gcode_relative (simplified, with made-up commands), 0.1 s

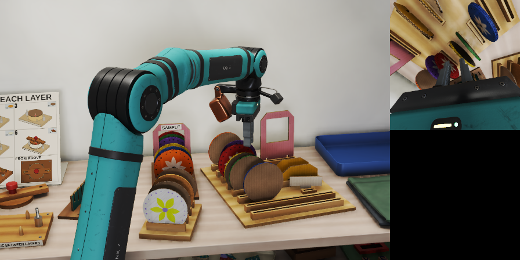R 693 -432 153, 0 1 -100, -94 35 0, 22. Camera -862 -190 716, 95 -6 -32, -7 -100 -3

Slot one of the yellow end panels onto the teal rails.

G91 G1 X-1.0 Y-23.1 Z-9.8 A-0.1 B-0.2 C4.8 S22.4
